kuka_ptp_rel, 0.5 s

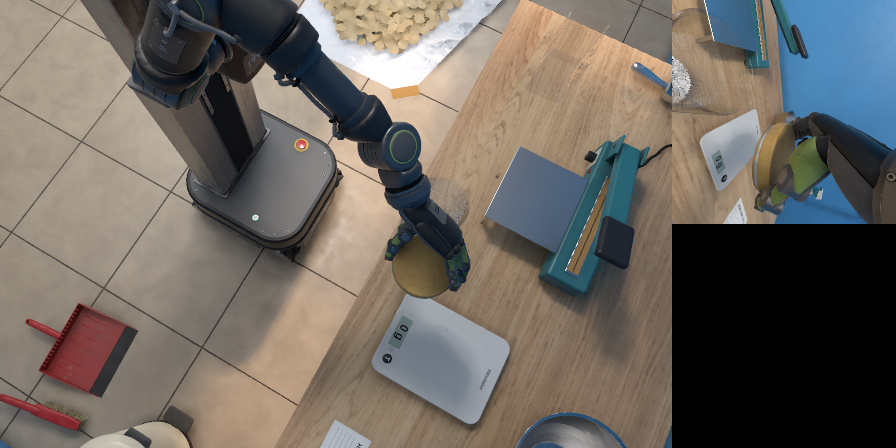R joints 162 -6 2 111 103 22 -132, 555 -212 213, 13 -63 -77, 98 20 1, 83, tips 16 -7 111, 25 106 107, 7 103 114, -11 96 111, -29 94 93. Torso joints 715. Camera 502 -415 981, -13 24 -96, 87 49 1

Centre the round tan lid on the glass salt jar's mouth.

PTP_REL {A1 1.91, A2 0.69, A3 16.10, A4 2.52, A5 -3.72, A6 9.50, A7 6.22}
GRIP(80.3)
